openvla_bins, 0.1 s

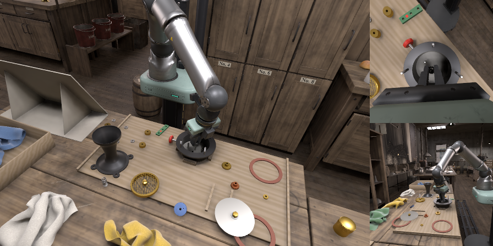R 40 65 800, -20 61 76, 84 -30 46, 13. Camera 610, 6 -78 -62

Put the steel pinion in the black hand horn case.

128 130 129 128 128 128 0
